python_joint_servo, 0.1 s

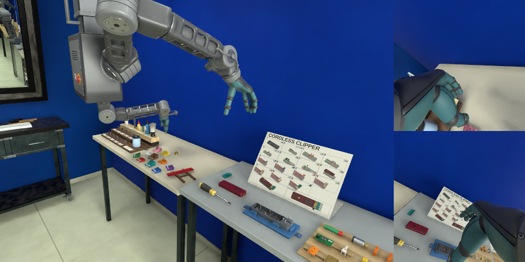R joints 38 126 -49 124 106 -34 8, 392 -509 1339, 0 0 -100, 100 0 0, 96, tips 15 -12 123, 21 106 124, 4 106 125, -13 107 122. L joints 5 15 -15 98 -22 -92 77, 499 328 1014, 0 3 -100, -43 -90 -3, 44, tips 15 -17 124, 24 -76 125, 6 -76 125, -10 -40 66. Torso joints 618. Base. Camera -246 -1175 1534, 53 79 -30, 83 -55 3
right.servo_j([0.656, 2.200, -0.858, 2.162, 1.847, -0.591, 0.145])
right.gripper.move(0.096)
right.move_thumb(0.015, -0.012, 0.123)
right.move_index(0.021, 0.106, 0.124)
right.move_middle(0.004, 0.106, 0.125)
right.move_ring(-0.013, 0.107, 0.122)
left.servo_j([0.096, 0.265, -0.257, 1.705, -0.382, -1.599, 1.342])
left.gripper.move(0.044)
left.move_thumb(0.015, -0.017, 0.124)
left.move_index(0.024, -0.076, 0.125)
left.move_middle(0.006, -0.076, 0.125)
left.move_ring(-0.010, -0.040, 0.066)
torso.move(0.618)
base.move(0.000, 0.000, 0.000)

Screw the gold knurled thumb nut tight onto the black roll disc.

left.servo_j([0.095, 0.247, -0.340, 1.625, -0.384, -1.452, 1.320])
left.move_thumb(0.015, -0.018, 0.124)
left.move_index(0.024, -0.077, 0.125)
